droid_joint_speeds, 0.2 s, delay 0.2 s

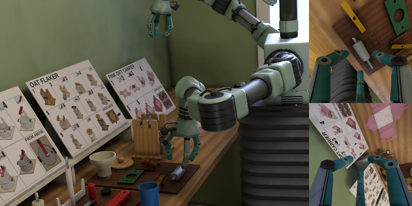R joints 128 36 -99 67 -123 131 48, 573 -299 421, 23 -4 -97, -42 90 -13, 42, tips 0 -29 147, 25 15 147, -25 15 147. L joints 79 68 -84 139 -138 103 31, 372 285 75, 19 -3 -98, 97 -14 19, 66, tips 0 41 147, 36 -21 147, -35 -21 147. Torso joints 375. Base. Camera 17 1798 670, 27 -93 -25, -96 -25 -9

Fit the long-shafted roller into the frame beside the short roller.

[0.00, 0.00, 0.00, 0.00, 0.00, 0.00, 0.00, 0.71, 0.000, 0.000, 0.000, 0.000, 0.000, 0.000, 0.000, 0.000, 0.000, -0.13, 0.00, -0.05, -0.03, -0.11, -0.10, 0.06, 0.54, 0.000, 0.000, 0.000, 0.000, 0.000, 0.000, 0.000, 0.000, 0.000, 0.000, 0.000, 0.000, 0.00]
